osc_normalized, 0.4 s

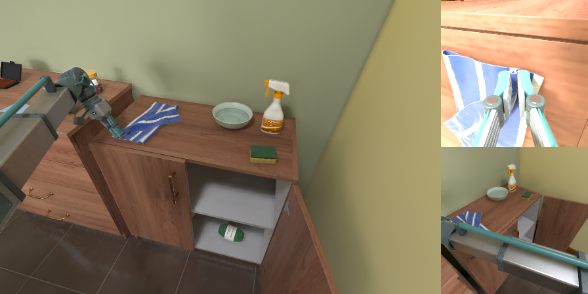R 770 136 824, 1 -42 -91, -1 91 -42, 6. Base. Camera 180 -399 1360, 74 14 -65, 22 -98 3

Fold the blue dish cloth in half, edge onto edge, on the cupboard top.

[0.002, 0.003, 0.008, -0.002, 0.000, -0.008, 0.59, 0.000, 0.000, 0.000]
